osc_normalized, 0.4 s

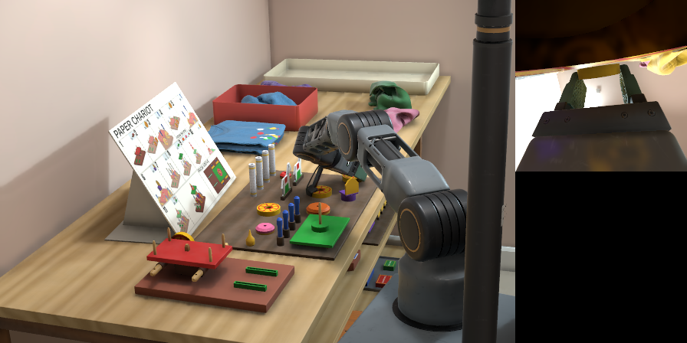R 462 -570 42, -28 -76 -59, 94 -35 0, 55. Base. Camera -351 1333 815, 47 -81 -35, -87 -48 -5

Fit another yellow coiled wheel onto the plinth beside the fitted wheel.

[0.046, 0.223, 0.332, 0.189, -0.092, 0.078, -0.07, 0.000, 0.000, 0.000]
